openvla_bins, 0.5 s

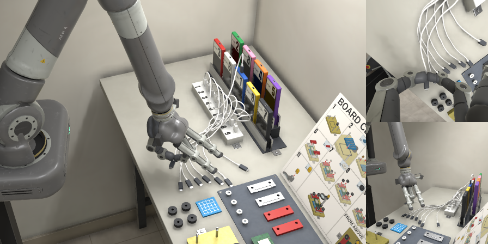R -24 108 1665, 16 72 67, 94 11 -34, 0, tips 0 -12 158, 30 125 156, 0 7 160, -30 126 156. Base. Camera 1251, 1 -74 -67

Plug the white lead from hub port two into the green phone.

148 42 135 182 167 121 0 128 128 128 128 128 128 128 128 128 128 128 128 128 128 128
